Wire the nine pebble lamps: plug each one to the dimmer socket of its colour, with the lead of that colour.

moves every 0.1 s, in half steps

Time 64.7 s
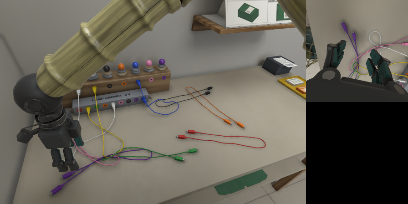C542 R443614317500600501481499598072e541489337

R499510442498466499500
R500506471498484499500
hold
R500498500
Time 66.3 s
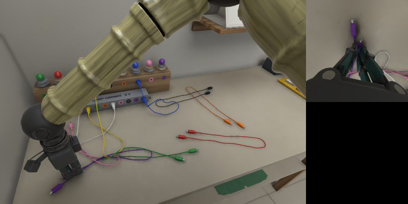C542 R440631316500600500445500584011e533502341

hold
hold
hold
R500478500
R504454505500504500500
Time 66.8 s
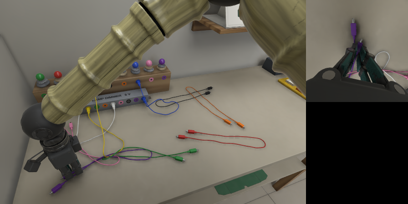C542 R440630316500600500445500584011e534501340

R519436530500522500500e547468505
R538432557500542500500e570464510
R557450585499560498500e579470514
R568472601499572498500e579478514
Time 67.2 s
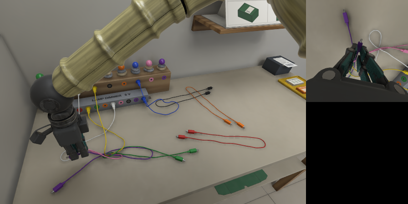C542 R447617328499600500471500596011e547494342

R572486608499576498500e575484513
R572486608502576499500e572484510
R572484608502578499500e569484507
R569484607501578498500e562488504
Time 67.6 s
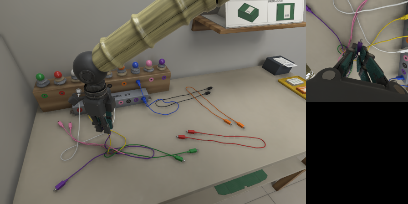C542 R463614351499600500528500596011e564491345

R569484607501576498500e557490502
R570486608501576498500e552490501
R569484607502576499500e548492500
R568486603502574499500e540494501
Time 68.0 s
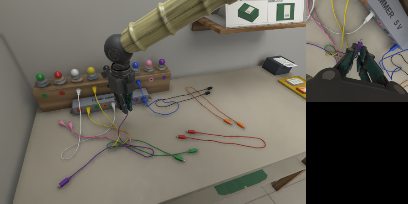C542 R478610374500600499576501565011e576490346

R562502594502566499500e528502502
R550520577502554499500e512510505
R528544544502532499500e495520510
R507558515e481526512
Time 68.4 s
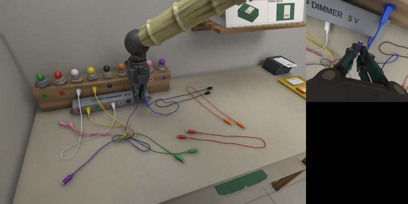C542 R489615391499600499595501531011e580492347

R498560501e476524511
R498548499e482522510
R499526498e492514507
R501508498500500500500
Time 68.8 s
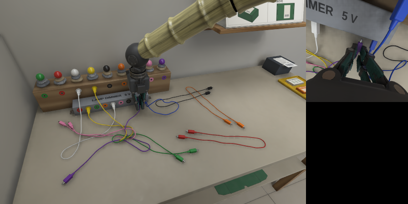C542 R489625391500600500595500531011e576497349

hold
hold
R496500499
R492500502
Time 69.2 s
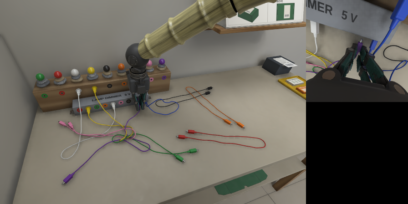C542 R488625391500600500595500531011e576497349

R492498509
R492498515
R493498519
R493500519
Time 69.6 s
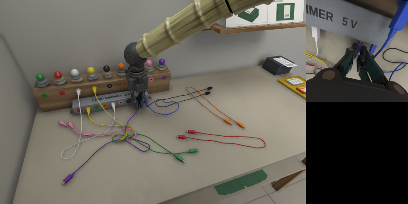C542 R487625393501600499595500530011e574498349

R493500517
R493500517
hold
hold
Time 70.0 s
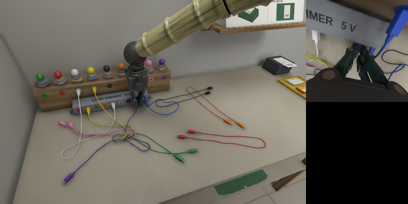C542 R487625395501600499595500531011e573499350

R495500506
R498500501505500503511
R498500499
hold
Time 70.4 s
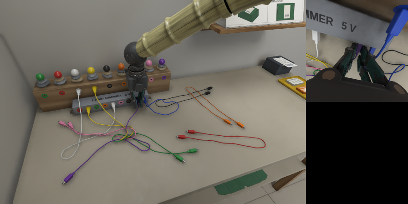C542 R486625395500600501595500530022e573498349

hold
R501494498
R501478498
R501456496e517484495
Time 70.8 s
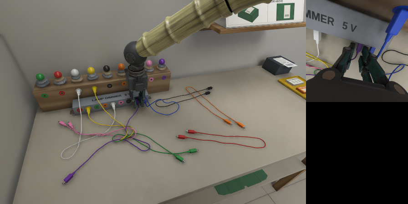C542 R487624395499600501595500531022e574497349

R500428487498500499500e526470488
R499416475498496499504e526460482
R483436443500478500500e515462481
R466468408500456500511e500474485
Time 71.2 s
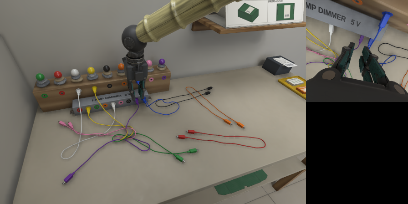C542 R486609388499600500593500537026e579490346

R453496397499434498500e483490493
R445506402499420498507e475504501
R442512403498414501500
R442510403498414501507
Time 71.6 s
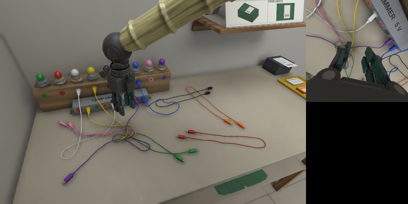C542 R475609367500600501560500580041e574489345

R444510402498414501500e461514503
R442508403498412501507e459518504
R443510406498412501500e455518503
R443510406498414501507e450516500
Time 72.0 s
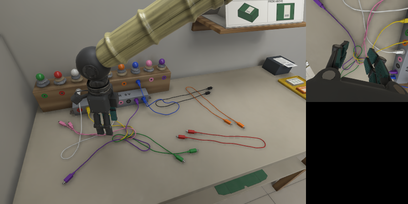C542 R462611346500600500498500600055e565491345

R444510404498414501500e445516498
R444508402498414501506e443518496
R445508408498416501500e442518494
R449510415498422501503e444518494
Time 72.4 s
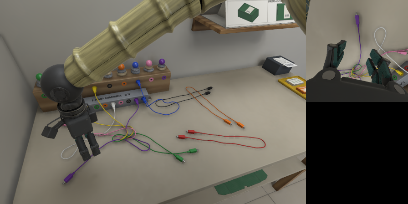C542 R450613326501600500439500579069e552495344

R461508432499440502500e457516494
R474504454499460502500e472512496
R487500477501480502500e487506498
R496500495500494500500e496504501
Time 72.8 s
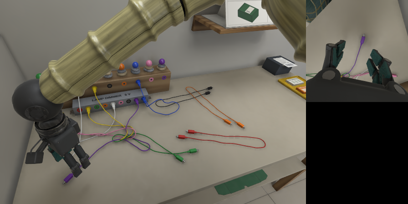C542 R444614315500600500416500555072e544497343

Re501502502
hold
hold
hold
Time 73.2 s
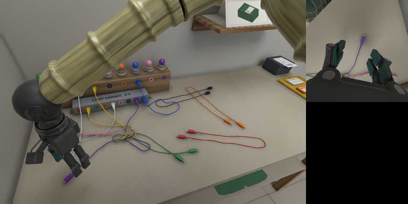C542 R444614316500600500416500555072e544497343

R493516498500500500460
R487536498500498500460
R481558499500496500460
R479568500500496500465e463540503
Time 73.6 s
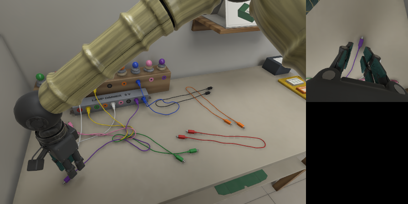C542 R441624315500600500415500553025e539501343

R487562500e470540505
R496544499
R499522498
hold
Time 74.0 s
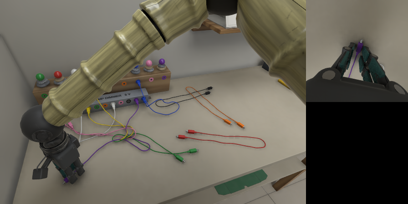C542 R440632315500600500415500553024e535507343

hold
hold
R500500500500500500476
hold
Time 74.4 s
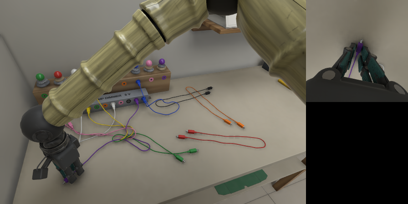C542 R440632315500600500415500553012e535507343

hold
hold
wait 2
R500478500
R504456505500504500500
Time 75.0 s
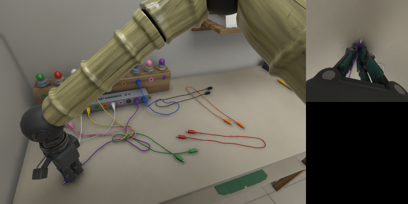C542 R440630315500600500415500553011e535506343

R520434523500516500500e547466505
R540428544500530500500e572462510
R562446569500546500500e586468514
R576472588500560500500e591478517
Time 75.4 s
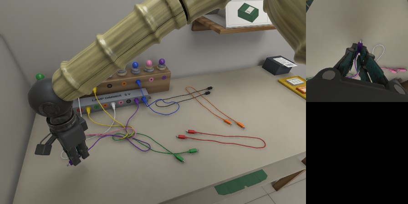C542 R448617325499600500428500569011e549498345

R580486593500564500500e591486517
R582488592499564498500e587488512
R582488592501564498500e584490508
R583486594501564498500e583492506
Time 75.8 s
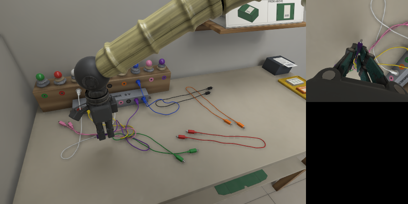C542 R465614345499600499468500595011e569496348

R583486594501564498500e580492503
R583486594501564498500e577494500
R583486594502564499500e575496498
R581486595502564499500e570498498
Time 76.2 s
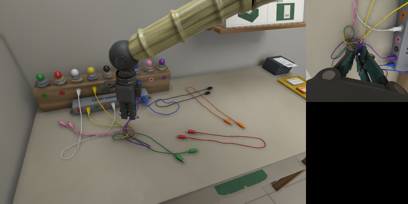C542 R483612365499600500516501599011e587495348

R582486592501564498500e566500497
R583486594501564498500e559502495
R580486593501564498500e555502494
R581486595502564499500e550504493
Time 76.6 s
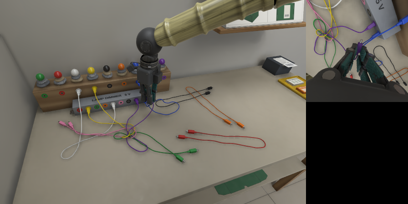C542 R501609385499600499560501580011e601496348

R583486594502564499500e544504495
R580488593501562498500e536506495
R572492593501560498500e523508499
R559504587501550498500e509512503
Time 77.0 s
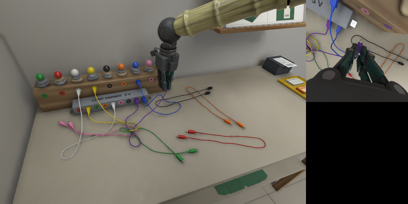C542 R518607406500600499590501544011e609498347

R532516566502532499500e490514509
R506526542e478516511
R495518518502502499500e483510507
hold
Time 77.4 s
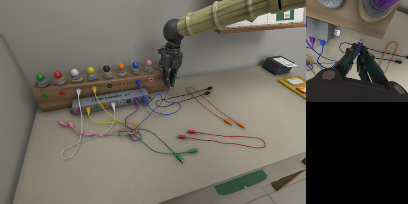C542 R522611416500600499595500531011e607501349

hold
hold
hold
R494500508
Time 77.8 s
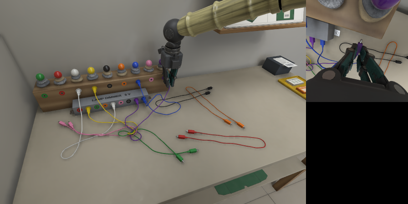C542 R522611416500600500595500531011e607501349

R490500516
R489500518
R493500517
R495498518502500499500
